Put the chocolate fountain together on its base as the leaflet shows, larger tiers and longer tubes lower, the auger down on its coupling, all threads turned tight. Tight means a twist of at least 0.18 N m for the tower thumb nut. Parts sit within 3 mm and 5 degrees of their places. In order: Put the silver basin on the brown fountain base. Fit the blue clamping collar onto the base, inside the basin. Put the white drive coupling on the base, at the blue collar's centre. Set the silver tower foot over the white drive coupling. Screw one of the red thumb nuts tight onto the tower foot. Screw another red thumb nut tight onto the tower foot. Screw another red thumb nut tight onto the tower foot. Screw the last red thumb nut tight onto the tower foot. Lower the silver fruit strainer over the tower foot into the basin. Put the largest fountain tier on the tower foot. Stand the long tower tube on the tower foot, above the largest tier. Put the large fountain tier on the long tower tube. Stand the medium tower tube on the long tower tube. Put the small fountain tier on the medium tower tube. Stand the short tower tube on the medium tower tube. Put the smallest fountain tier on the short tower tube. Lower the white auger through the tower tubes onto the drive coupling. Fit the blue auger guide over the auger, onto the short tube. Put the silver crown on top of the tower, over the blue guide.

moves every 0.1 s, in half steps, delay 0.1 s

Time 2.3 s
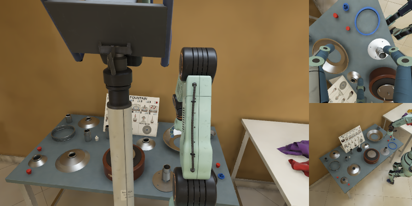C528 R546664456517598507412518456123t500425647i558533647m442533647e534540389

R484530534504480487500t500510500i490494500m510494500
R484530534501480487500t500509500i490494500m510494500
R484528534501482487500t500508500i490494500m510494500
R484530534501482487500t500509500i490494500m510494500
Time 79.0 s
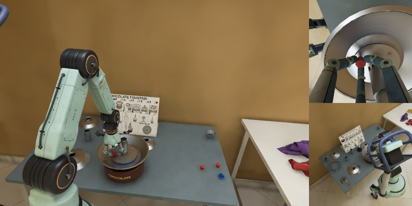C528 R450691454501600500578499562020t500483646i516508646m485511645e436551416

R507504496500542500500t500499500i499500500m500499500
R506506494500488500500t500498500i502501500m498501500
R501504496500434500500t500497500i503502500m497502500
R501500499500402500500
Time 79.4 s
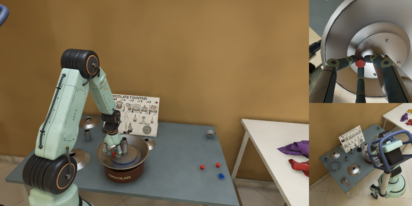C528 R451692453500600500594500534023t500481647i517509646m483511646e437552416

R500500500500394500500m501500500
R500500500499418499500t500505500i497498501m507494501
R500500500499460499500t500505500
R500500500500516500500t500505500i496498500m503497500
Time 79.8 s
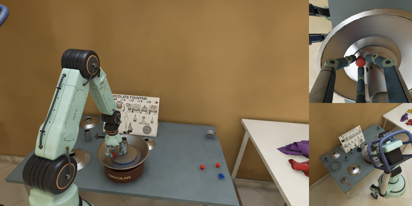C528 R451692453501600500550500587025t500480647i518510646m483511646e437551416

R500500500500568500500t500504498i496498498m504497497
R499502501500596500500t500510495i488494493m512492492
R499502501501604501500t500515492i481490489m518488489
R500498500501584501500t500516491i480489488m520487487
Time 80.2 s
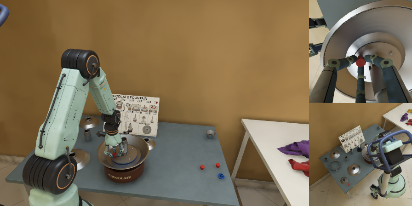C528 R451692453501600500579500562021t500482647i517509647m485510647e437552416

R500496500500540500500t500516492
R500494500
hold
hold
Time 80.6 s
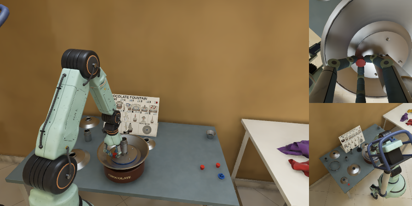C528 R451692453500600500596500527020t500483646i516509646m486510646e437552416

R501496501501498501500t500512494i485492492m515490491
R501498501501490501500t500504499i495497498m505497498
R500498503500454500500t500499500i501501500m499501500
R500498506500422500500t500497500i503502500m498502500
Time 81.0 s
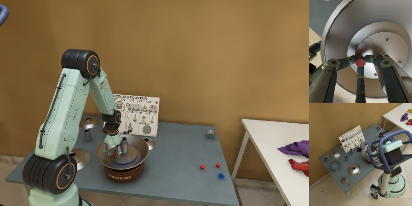C528 R451692453500600500595500531020t500482647i516509646m485509646e437552416

R497498520500442500500t500496500i505502500m497503500
R493500527500478500500t500495499m496503499
R480500503t500497499m496502499
R476500471i501501500
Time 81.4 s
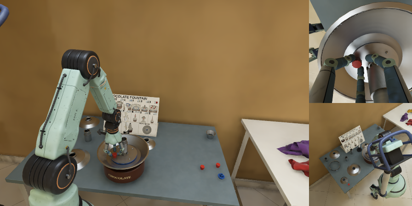C528 R450692457500600500577500564031t500476647i520511646m480512647e437552418

R499500455
R528502460t500501500m502494499
R541500498t500501500m502495499
R534502531m501498500
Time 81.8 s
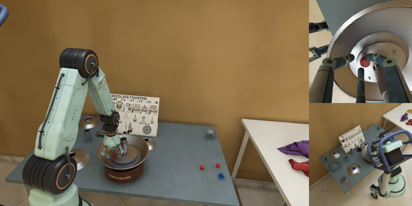C528 R450692450500600501576500564038t500475646i526511647m477515646e437550415

R505502541i492501498
R469500534i497500500
R458502506i499500500
R466502472t500505499
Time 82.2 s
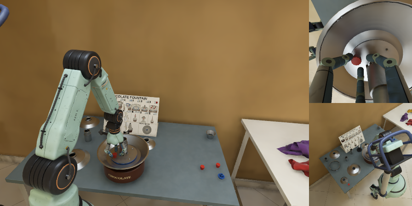C528 R451692456499600500577500564036t500472647i521512646m478513646e437553417

R499500455t500501500
R529502461m503493499
R541500498m502495499
R534500531m501498500
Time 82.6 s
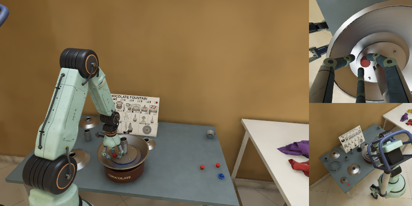C528 R450692450500600501577500564037t500476647i527511648m478514647e437551415

R503502542i492500498m500499500
R469500534i497500499
R456500508i499500500
R466502472t500504498
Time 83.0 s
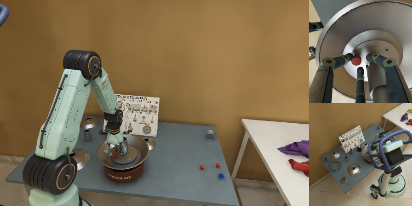C528 R451692456499600500577500564035t500472648i521512646m479512646e437553418

R499500455t500501500i501500501
R528502460m503493499
R541500498m502495499
R534502531i494501499m501499500
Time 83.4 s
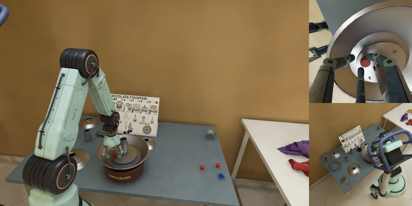C528 R450692450500600501577500564037t500476647i527511648m478513647e437551415

R503502542i492500498
R469500534i497500499
R459500508
R466502472t500505498
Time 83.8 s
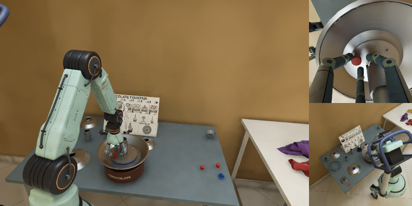C528 R451692456499600500577500564035t500472648i521512647m479512647e437553418

R498500456t500501499
R528500463m503494499
R541500498m502495498
R536502529m500498499
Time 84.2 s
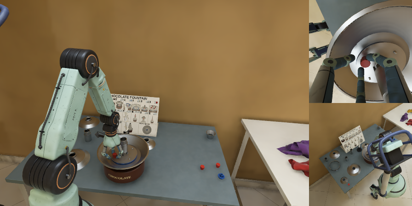C528 R450692450500600500577500564036t500476646i526511648m478514647e437551415

R505502541
R469500534
R456500508t500505499
R464500474t500505499
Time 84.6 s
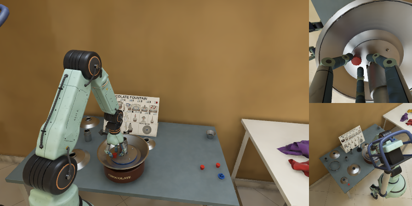C528 R451692456499600500577501564036t500472647i521512647m479512646e437553418

R498500456t500501500m501498500
R529502461m504493499
R541500498m503495499
R534500531m501498500
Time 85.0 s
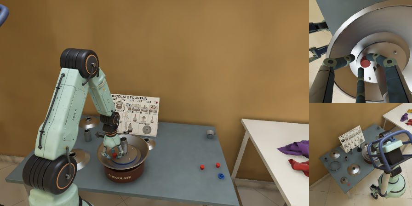C528 R450692450500600500577500564037t500476646i527511648m478514647e437551415

R505502541i492500498
R469500534i498500499m499500500
R456500508
R466502472t500505499
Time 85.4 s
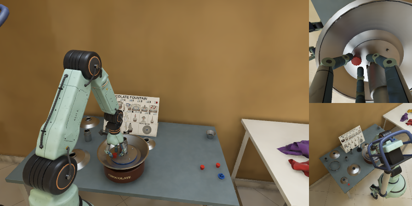C528 R451692456499600500577501564035t500472647i521512646m479512647e437553418

R498500456t500501500
R528500460m503494499
R541500498m503496499
R536502532m501499500
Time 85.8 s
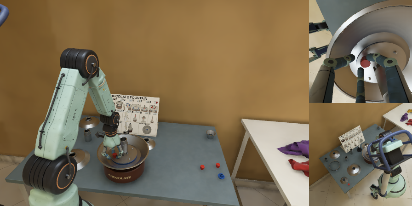C528 R450692450500600500577500564037t500476647i527511647m478513647e437551415

R503502542i492500499
R472500534i497500500
R475500512i499500500
R493500482t500505498
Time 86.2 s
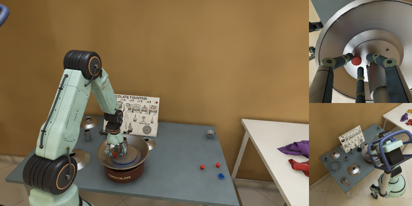C528 R452692456499600500577501564036t500472648i521512646m479513647e438553418

R504500476t500501499
hold
hold
hold
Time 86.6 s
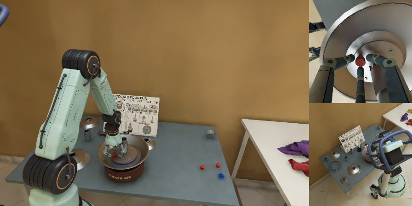C528 R451692453500600500577500564033t500476646i521512646m479513647e437552417

hold
R496500518500502500500
R489502531500504500500
R477504506
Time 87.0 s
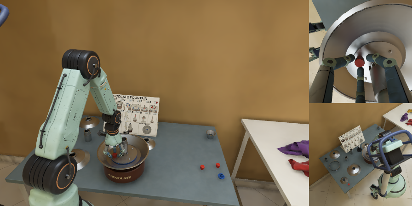C528 R451692455500600500577500564033t500476646i521512646m479513647e437552417

R473502471
R498500453
R526502459m502490498
R541502495m503491498
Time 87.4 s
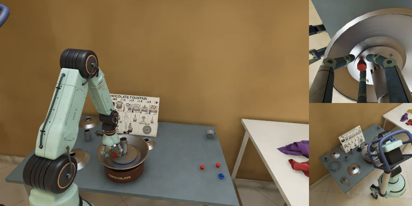C528 R448693452500600500578500563037t500475646i521512646m476519648e436551416

R537500531m501498500
R506502542i493501499
R469500534
R456500508i499500500
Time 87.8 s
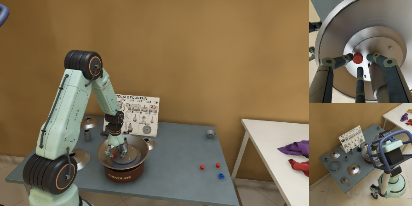C528 R453693455499600500578501563037t500471647i522513647m479512647e438553418

R464500471t500504499
R498500456t500501500i501500500
R526502461m502489498
R540502497m503493498
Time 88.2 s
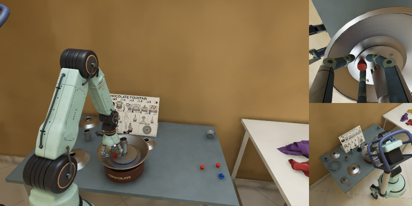C528 R448693452500600500578500563036t500476646i521512646m477518648e436551416

R536500529m501498499
R505502541i494501499m500501500
R469500534i497500500
R456500508t500505499i499500500
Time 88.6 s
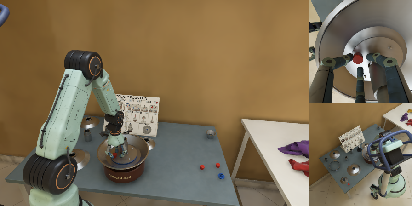C528 R453693455499600500578501563036t500471648i522512647m479512646e438553418

R466500472
R498500456m501496500
R526502459m503492499
R538502495m503492499
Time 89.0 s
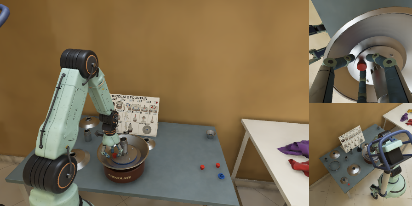C528 R448693452500600500578500563036t500476647i521512647m477518647e436551417

R534500531m501498499
R506502542i493501499
R471500536i497500500
R458500506i499500500
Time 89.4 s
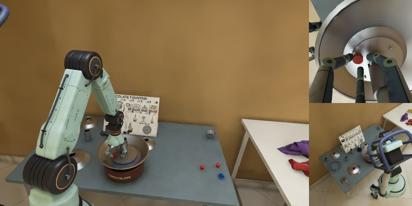C528 R453693455499600500578501563036t500471648i522512647m479512646e438553418

R464502471
R497500455m500497500
R526502459m502490500
R540502497m502492499
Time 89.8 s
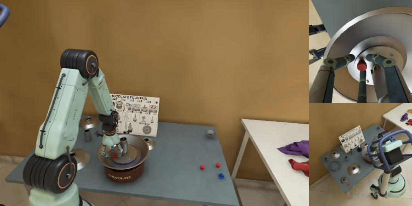C528 R448693452500600500578500563036t500476647i521512647m477518647e436551417

R534500531m501498500
R506502542i493501499
R471500536i498500499m500501500
R456500508
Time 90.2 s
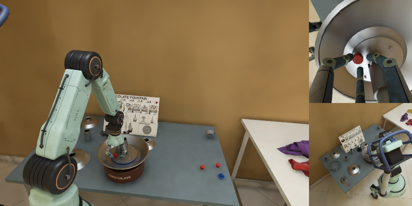C528 R453693455499600500578501563037t500471648i522512647m478512647e439553418

R464500471
R498500456
R526502461m503490499
R540502497m503493498
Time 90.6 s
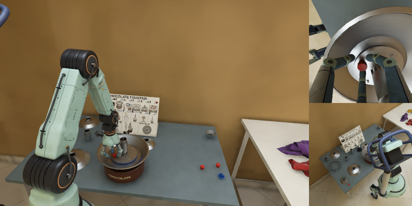C528 R448693452500600500578500563036t500476647i521512646m476517648e436552417

R536500529m501498499
R506502542i494501499
R471500536i497501500
R456500508i499500500
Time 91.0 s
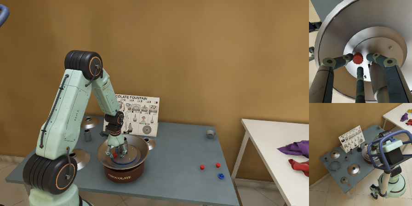C528 R453693455499600500578501563036t500471648i522512646m479511646e439553418

R464500471m500501501
R498500453m501497500
R528502460m504492499
R540502497m503493498
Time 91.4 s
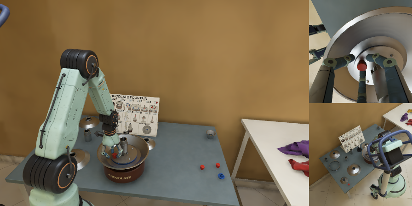C528 R448693452500600500578500563036t500476647i521512646m476518648e436552417

R534500531m501498499
R505502541i493501499
R469500534i498501500
R456500508i499500500
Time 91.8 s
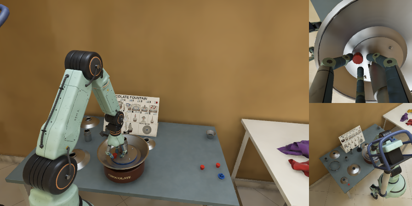C528 R453693455499600500578501563036t500471648i522512647m479512646e439553418

R466500472
R498500456m501496500
R526502459m502490499
R538502495m503492499
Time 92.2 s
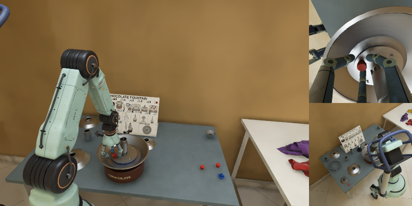C528 R448693452500600500578500563036t500476647i521512647m477518647e436552417

R534502531m501498500
R506502542i493501499
R472500534i498500499m500501500
R475500509m500501500
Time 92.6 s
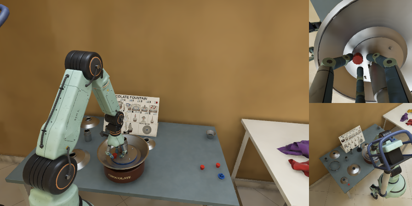C528 R453693455499600500578501563036t500471648i522512647m479511647e439553418

R494500477
R504500476
hold
hold
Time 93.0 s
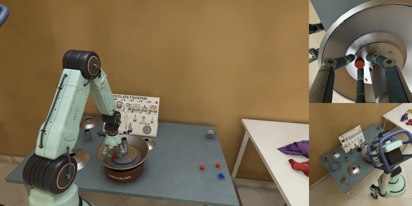C528 R450693454500600500578500563033t500476647i521512646m479513647e437553418

hold
R497498517
R493496530500500497500
R482498505
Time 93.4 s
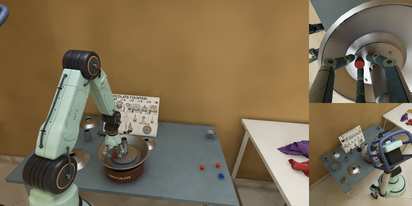C528 R450693455500600500578500563033t500476647i521512646m479512647e437553418

R474500469500500500500
R498500453
R528502460m503492499
R541502498m503493498
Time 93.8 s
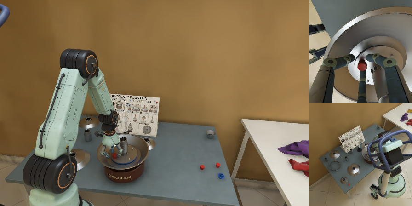C528 R448693452501600500578499563036t500476647i521512646m477518648e436551416

R537500531i496502500m501498499
R505502541i493501500
R469500534t500501500i497500500
R456500508i499500500
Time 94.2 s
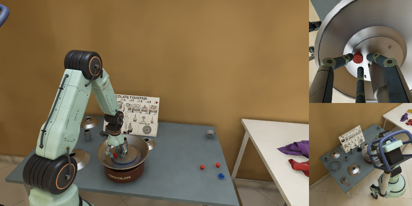C528 R453693455500600500578500563036t500471648i522512647m479512646e438553418

R466502472t500504499
R498500456t500501500
R528500460m503492500
R541500495t500499500m502492499
